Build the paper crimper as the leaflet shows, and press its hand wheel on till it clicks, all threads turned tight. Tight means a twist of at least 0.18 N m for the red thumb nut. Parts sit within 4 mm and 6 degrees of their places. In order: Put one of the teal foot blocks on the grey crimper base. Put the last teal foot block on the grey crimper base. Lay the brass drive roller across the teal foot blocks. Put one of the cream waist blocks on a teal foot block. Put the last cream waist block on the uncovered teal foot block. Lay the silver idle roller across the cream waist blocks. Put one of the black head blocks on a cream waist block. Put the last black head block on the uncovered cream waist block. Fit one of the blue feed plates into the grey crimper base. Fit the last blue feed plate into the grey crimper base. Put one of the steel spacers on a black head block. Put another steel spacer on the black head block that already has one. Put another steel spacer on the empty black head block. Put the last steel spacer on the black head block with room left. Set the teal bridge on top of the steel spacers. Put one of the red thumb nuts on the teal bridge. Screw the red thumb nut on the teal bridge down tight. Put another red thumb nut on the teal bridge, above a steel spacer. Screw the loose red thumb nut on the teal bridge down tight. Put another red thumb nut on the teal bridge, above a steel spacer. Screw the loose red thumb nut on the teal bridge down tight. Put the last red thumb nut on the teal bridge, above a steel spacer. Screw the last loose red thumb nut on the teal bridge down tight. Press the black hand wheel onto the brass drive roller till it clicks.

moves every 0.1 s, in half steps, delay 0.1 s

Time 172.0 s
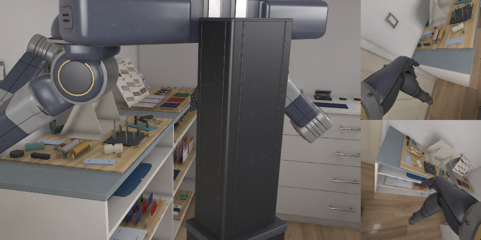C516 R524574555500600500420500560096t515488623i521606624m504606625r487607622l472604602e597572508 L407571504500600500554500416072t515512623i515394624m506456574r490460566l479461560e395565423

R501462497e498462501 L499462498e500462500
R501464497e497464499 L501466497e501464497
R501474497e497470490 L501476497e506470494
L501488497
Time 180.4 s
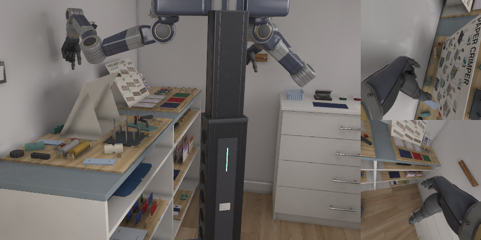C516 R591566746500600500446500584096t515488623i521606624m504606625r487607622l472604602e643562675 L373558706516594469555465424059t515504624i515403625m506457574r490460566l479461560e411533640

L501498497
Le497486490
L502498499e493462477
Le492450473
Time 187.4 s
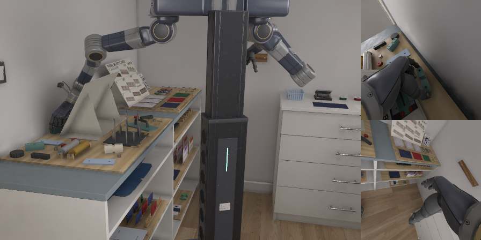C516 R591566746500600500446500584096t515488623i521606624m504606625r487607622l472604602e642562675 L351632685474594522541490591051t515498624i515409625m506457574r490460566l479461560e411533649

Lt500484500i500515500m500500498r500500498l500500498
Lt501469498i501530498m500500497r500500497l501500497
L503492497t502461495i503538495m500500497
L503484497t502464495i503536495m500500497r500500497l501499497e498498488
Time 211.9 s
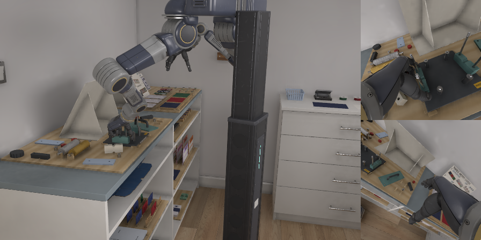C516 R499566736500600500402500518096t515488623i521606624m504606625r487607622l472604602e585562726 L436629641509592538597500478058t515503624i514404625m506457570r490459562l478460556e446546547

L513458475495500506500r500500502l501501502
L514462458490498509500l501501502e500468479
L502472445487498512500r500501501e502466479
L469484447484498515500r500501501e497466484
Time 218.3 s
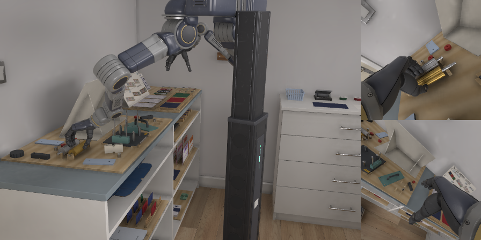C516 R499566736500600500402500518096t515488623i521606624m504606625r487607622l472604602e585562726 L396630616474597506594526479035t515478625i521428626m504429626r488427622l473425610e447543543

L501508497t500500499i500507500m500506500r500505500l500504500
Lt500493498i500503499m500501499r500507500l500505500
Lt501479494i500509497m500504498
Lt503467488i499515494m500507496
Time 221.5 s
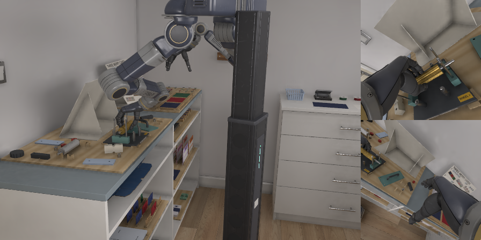C516 R499566736500600500402500518096t515488623i521606624m504606625r487607622l472604602e585562726 L440621660475597506594526478026t515475624i521434625m505433625r488434621l472436610e441559584

hold
Lt501474491i500513496
L504498499502500499500
L504500499502502499500i500514496
L503504497t501473491m500507498
L501506497
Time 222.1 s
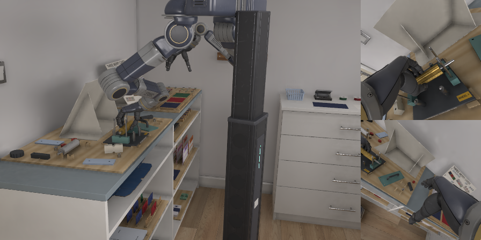C516 R499566736500600500402500518096t515488623i521606624m504606625r487607622l472604602e585562726 L440622660475597507594526478026t515474624i521434625m505433625r488434621l472436610e441560584

L501508497m500507497
L501508497
L503508497t501475492
L503508497
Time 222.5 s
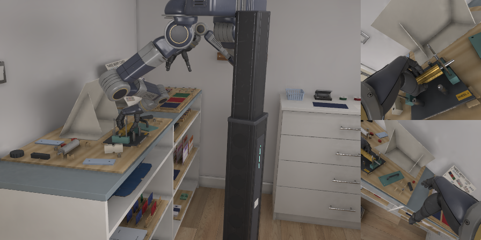C516 R499566736500600500402500518096t515488623i521606624m504606625r487607622l472604602e585562726 L440624660475597507594526478026t515474624i522434625m504433625r488434621l472436610e442560584

L501508497
L501506497
hold
hold
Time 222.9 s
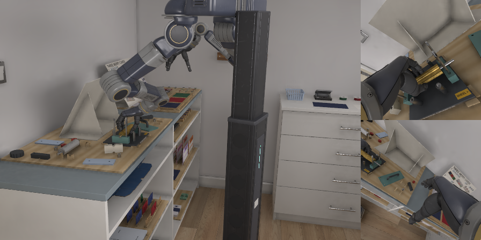C516 R499566736500600500402500518096t515488623i521606624m504606625r487607622l472604602e585562726 L440626659475597507594526478026t515474624i522434625m504433625r488434621l472436610e442561584

Lt500476492i499513496m500506498
L502500499t500488497i499506498m500503499r500501500
Lt500501500i501500500m500499500r500499500
Lt500502500i501498500m500498500r500498500l500498500
L501498497t500503500i500497500m500497500r500497500l500496500
L501498497t500503500i500497500m500497500r500496500l500495500
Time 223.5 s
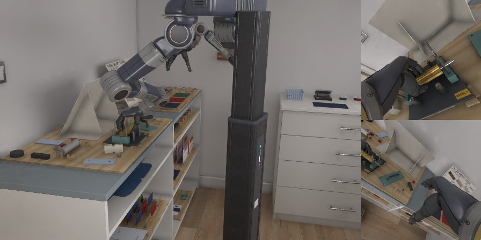C516 R499566736500600500402500518096t515488623i521606624m504606625r487607622l472604602e585562726 L440626660475597507594526478030t515476624i522431625m504431625r487432621l472435610e442561584

Lt500504500i500496500m500496500r500496500l500490500
Lt500503500i500497500r500497500
Lt500501500r500498500
hold
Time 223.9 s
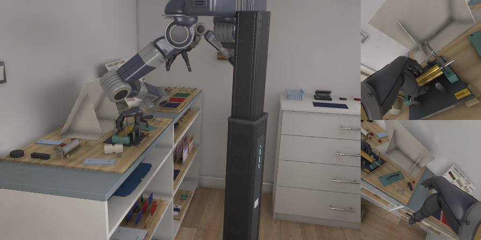C516 R499566736500600500402500518096t515488623i521606624m504606625r487607622l472604602e585562726 L440626660475597507594526478038t515480624i522427625m504427625r487428621l472426610e442561584

hold
Lt500499500
hold
Rm500498500
Ri498500500m500481499r500489501l500498501
Ri496500500m500456485r500458494l502476507
Ri495500500m502445462r502437467l506446496
Rm502459456r503449447l507439468
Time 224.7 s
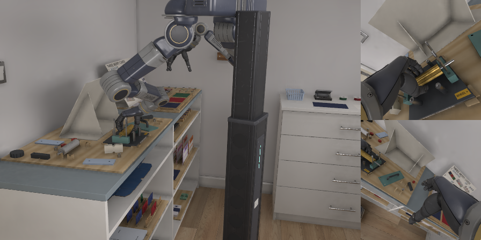C516 R499566736500600500402500518096t515488623i520606624m504594625r487600622l472602603e585562726 L440626660475597507594526478037t515479624i522427625m504427625r487427621l472425610e442561584

Ri498500500m502482469r502476457l505461455
Rl501489465
Rm500499494r500500496l500501484
Rm500500495r500500498l500501494
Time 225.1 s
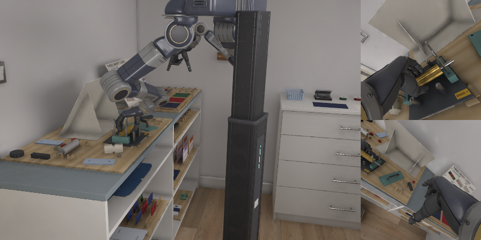C516 R499566736500600500402500518071t515488623i516605624m506544580r490539572l479538570e585562726 L440626660475597507594526478037t515479624i522427625m504427625r487427621l472425610e442561584

Rr500501495l501500497 Le508508491
Le523524478
Le537536470
Le542540468
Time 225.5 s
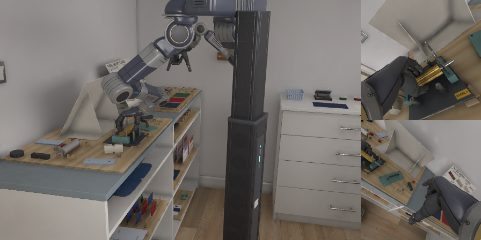C516 R499566737500600500402500518072t515488623i515606624m506544574r490540568l479539560e585562726 L440626660475597507594526478037t515479624i522427625m504427625r487427621l472425610e445563582

L501496497e540532473
L501488496e519514481
L500474492501504497500
L495448485499510496500
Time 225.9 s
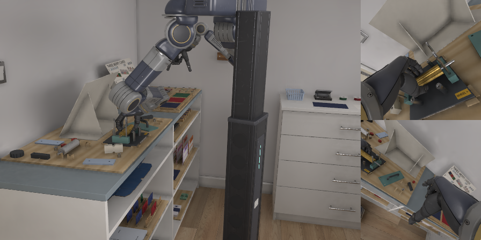C516 R499566736500600500402500518072t515488623i515606624m506544574r490540566l479539560e585562726 L440625659475597507594526478037t515479624i522427625m504427625r487427621l472425610e452570577

L492420475498518494500
L487396466497524490500e457434442
L484386457495528489500e460420431
L482394443495530489500e475408412
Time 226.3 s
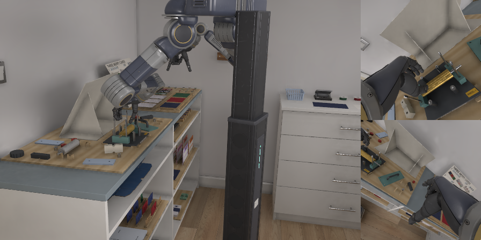C516 R499566737500600500402500518072t515488623i515606624m506544574r490540566l479539560e585562726 L439612656480598508592522468037t515479624i522427625m504427625r487427621l472425610e445560567

L477410425495530489500
L471432406493530490500
L467454393493530490500e558364363
L464470385493530490500e580348379
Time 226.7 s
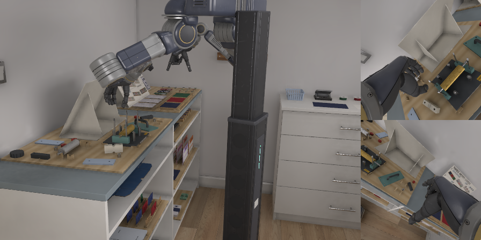C516 R499566736500600500402500518072t515488623i515606624m506544574r490540566l479539560e585562726 L434591642489599507584513447037t515479624i522427625m504427625r487427621l472425610e445538543

L465482387493528490500e583340416
L467498399493524492500e562346458
L470508417494520494500e534368496
L478512444497514497500e514416510
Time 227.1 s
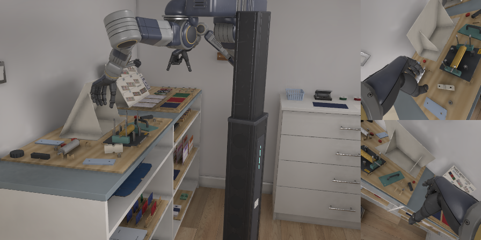C516 R499566736500600500402500518072t515488623i515606624m506544574r490540566l479539560e585562726 L427585617497600502571504429037t515479624i522427625m504427625r487427621l472425610e461505524

L488510468499508498500e507464508
L496506487
hold
hold
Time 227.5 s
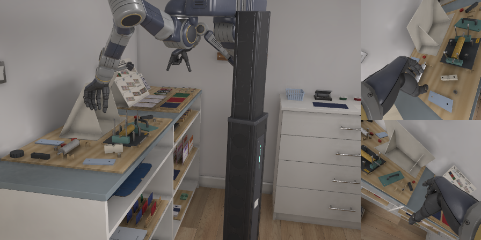C516 R498566736500600500402500518072t515488623i515606624m506544574r490540566l479539560e585562726 L423588607500600500564500423037t515479624i522427625m504427625r487427621l472425610e463493525

L504498499
hold
Le507522489
Le516546478
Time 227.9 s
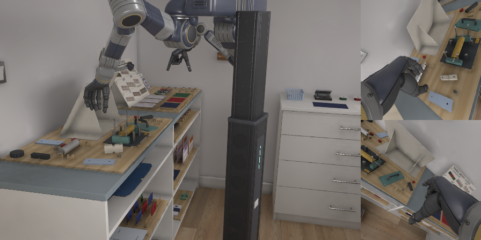C516 R499566736500600500402500518072t515488623i515606624m506544574r490540566l479539560e585562726 L423587607500600500564500423037t515479624i522427625m504427625r487427621l472425610e463493525

Le518550478
Le514538485
hold
hold
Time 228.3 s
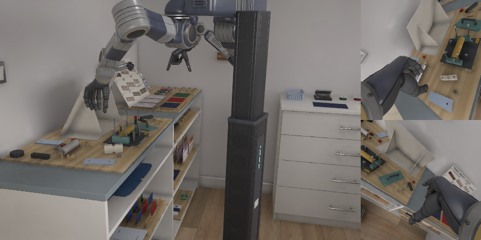C516 R499566736500600500402500518072t515488623i515606624m506544574r490540566l479539560e585562726 L423587607500600500564500423037t515479624i522427625m504427625r487427621l472425610e467502521

hold
hold
B500499503
B499496510
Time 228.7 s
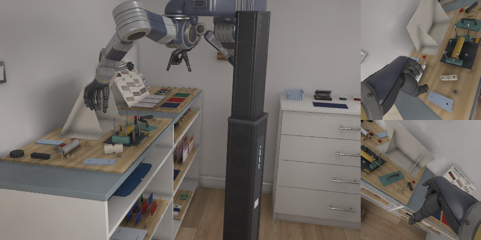C516 R498566736500600500402500518072t515488623i515606624m506544574r490540566l479539560e585562726 L423587607500600500564500423037t515479624i522427625m504427625r487427621l472425610e467503521

B498493517
B497491524
B496489531
B495486538
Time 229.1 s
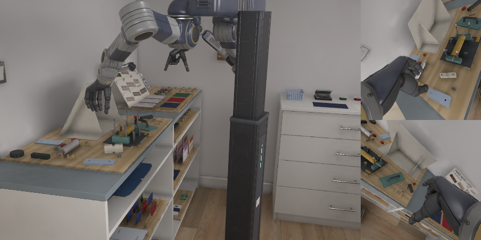C516 R495566736500600500401500513072t515488623i515606624m506544574r490540566l479539560e582562730 L426588603500600500568500426037t515479624i522427625m504427625r487427621l472425610e474503519

B495483544
B495480550
B494478556
B494477561
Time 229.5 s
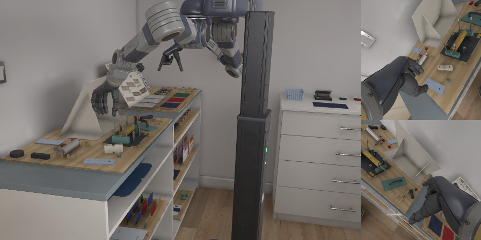C516 R486566733500600500400500500072t515488623i515606624m506544574r490540566l479539560e572562739 L435588592500600500577500436037t515479624i522427625m504427625r487427621l472425610e494503516

B494475566
B493473570
B492472574
B493471577
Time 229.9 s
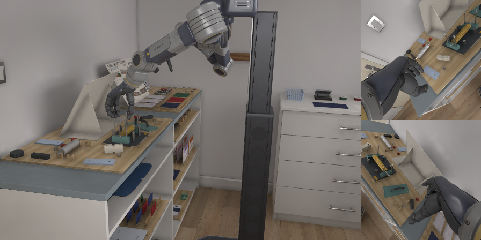C516 R474566729500600500402500483072t515488623i515606624m506544574r490540566l479539560e556562751 L448588581500600500587500450037t515479624i522427625m504427625r487427621l472425610e524503517

B493470579
B492469581
B492468582
B492468582
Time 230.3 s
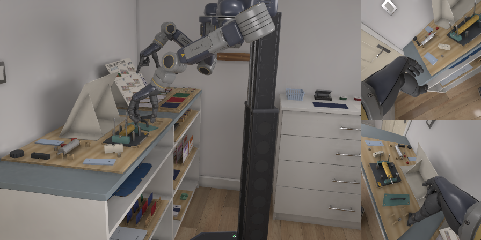C516 R459566718500600500410500457072t515488623i515606624m506544574r490540566l479539560e534562760 L473588569500600500597500475037t515479624i522427625m504427625r487427621l472425610e559503525

B492468582
B492469582
B492469581
B492470578
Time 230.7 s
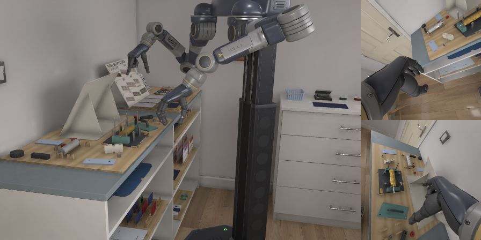C516 R447566704500600500423500436072t515488623i515606624m506544574r490540566l479539560e509562764 L498587564500600500600500500037t515479624i522427625m504427625r487427621l472425610e592503543

B493471575
B493473572
B493474569
B494475564
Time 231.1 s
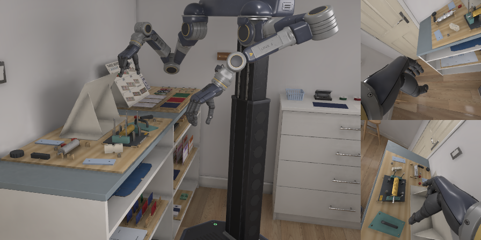C516 R440566691500600500438500421072t515488623i515606624m506544574r490540566l479539560e486562762 L519587564500600500598500521037t515479624i522427625m504427625r487427621l472425610e618503566

B494477559
B494480553
B495482547
B496484541
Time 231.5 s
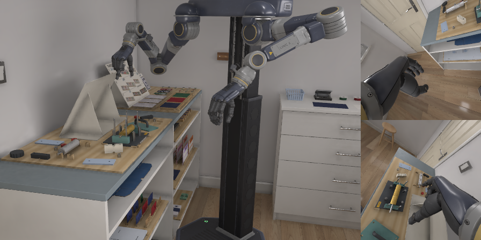C516 R436566678500600500455500411072t515488623i515606624m506544574r490540566l479539560e469562757 L538587568500600500592500539037t515479624i522427625m504427625r487427621l472425610e635503588

L502500499 B496487535
B497490529
B498492521
B498495514
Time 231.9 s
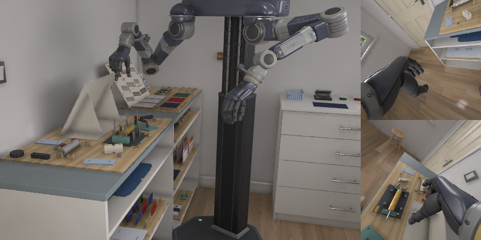C516 R435566669500600500466500406072t515488623i515606624m506544574r490540566l479539560e459562752 L551587573500600500586500551037t515479624i522427625m504427625r487427621l472425610e643503603

B499498507
hold
hold
hold
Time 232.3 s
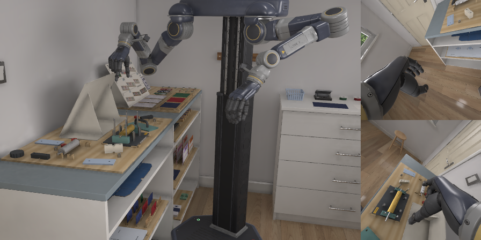C516 R435566667500600500469500405072t515488623i515606624m506544574r490540566l479539560e457562750 L553587574500600500585500553037t515479624i522427625m504427625r487427621l472425610e644503606

hold
hold
R490496514500508500500t500505501i500496501
R475492527499520498500
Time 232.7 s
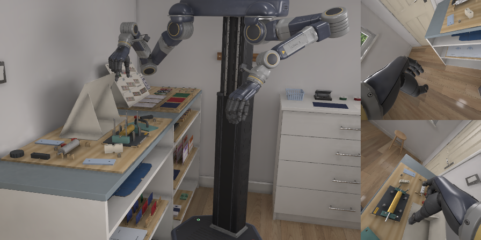C516 R435566666500600500469500405072t515488623i515606624m506544574r490540566l479539560e457562751 L553588574500600500585500553037t515479624i522427625m504427625r487427621l472425610e644503606

R452486548497538497500t500505501i500496501
R433478567496556495500t500505501i500494501l500500499
R418474580496568493500t500514503i500485503m500500498r500501498l500500498e508486527
R410472589496572493500t500505501i500494501m501500500r500500499l500500499e502478527
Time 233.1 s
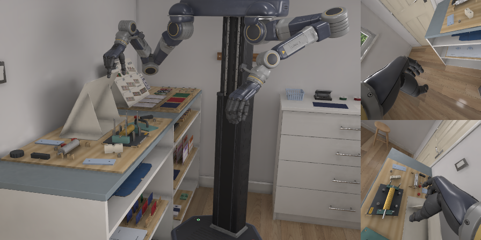C516 R425563676502600498444500417063t515494624i516600625m506544574r490540566l479539560e460562754 L553588574500600500585500553037t515479624i522427625m504427625r487427621l472425610e644503606

R409472591496574493500t500511501i500489501m500500498r500500498l500500498e496476520
R408474589498576494500t500516500i500484500m500500497r500500497l501500497e486470517
R410480589496576495500t500494498i500507498m500500501r500500501l500500501e485472511
R416490587496576495500e487480506
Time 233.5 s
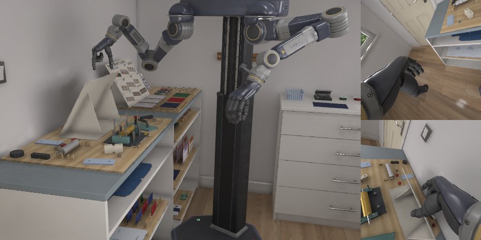C516 R405557695505600492408502460041t515508626i516584627m506544572r490540564l479539557e459557759 L553587574500600500585500553037t515479624i522427625m504427625r487427621l472425610e644503606

R429516583495578497500m500500503r500500502l500500502
R442544577494580500500r500500501l500500501
R452570574492580502500e524536488
R459586569492580502500e526540483
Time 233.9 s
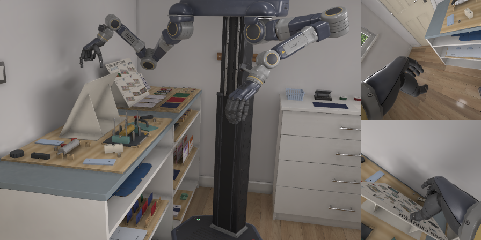C516 R390559711503599486401504511058t515497624i516597625m506544574r490540565l478539559e459557758 L553588574500600500585500553037t515479624i522427625m504427625r487427621l472425610e644503606

R463592568492580502500e521540475
R463592568495582504500l501500500e511536469
R462592566495582504500e500528466
R461592564492580502500e489518466
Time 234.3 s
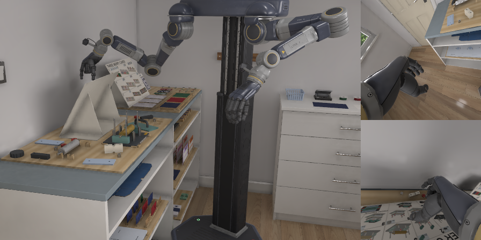C516 R379579729490598481430506571059t515496624i516597625m506544574r490540566l478539559e464565754 L553588574500600500585500553037t515479624i522427625m504427625r487427621l472425610e644503606

R461590558493572504500e481508466
R462588547495564504500e473500467
R464578532497548503500e470496470
R468564518499530503500e471494475
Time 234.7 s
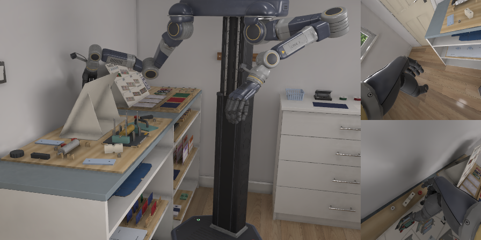C516 R370599742478596485478510597059t515496624i516597625m506544574r490540566l479539559e460567747 L553587574500600500585500553037t515479624i522427625m504427625r487427621l472425610e644503606

R478542509501514502500
R489522504
R496510501
R502502499500500500500
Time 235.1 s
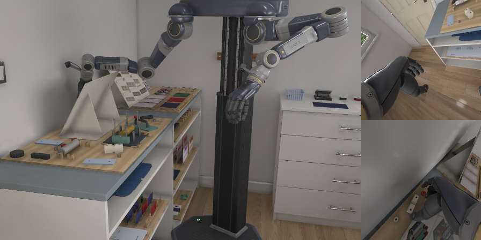C516 R364609745475596488492511599059t515496624i516597625m506544574r490540566l479539559e455566743 L553587574500600500585500553037t515479624i522427625m504427625r487427621l472425610e644503606

hold
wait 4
R502498499
hold
hold
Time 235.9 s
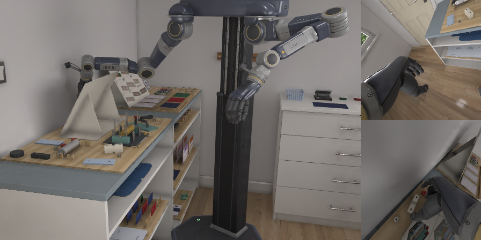C516 R364610744475596488492511599059t515496624i516597625m506544574r490540566l479539559e455566743 L553587574500600500585500553037t515479624i522427625m504427625r487427621l472425610e644503606

hold
Re497490509
Re492476528
Re488464537
Re487458540
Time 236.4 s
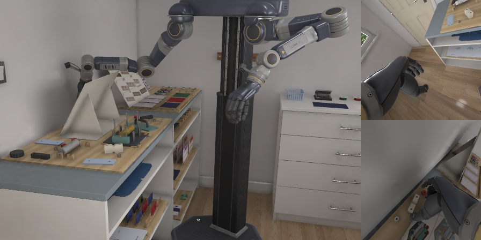C516 R364610744475596488492511599059t515496624i516597625m506544574r490540566l479539559e455564746 L553588574500600500585500553037t515479624i522427625m504427625r487427621l472425610e644503606

R501498502e484452536
Re483450533
Re482448529
Re481444527
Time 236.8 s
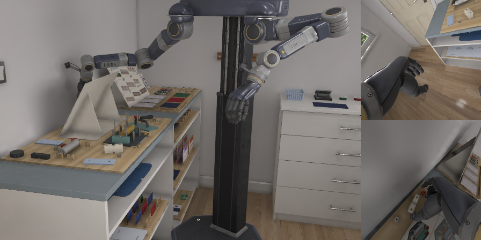C516 R364610744475596488492510599059t515496624i516597625m506544574r490540566l479539559e451554754 L553587574500600500585500553037t515479624i522427625m504427625r487427621l472425610e644503606

R503498501e479442521
Re479440515
Re478438509
Re476438503
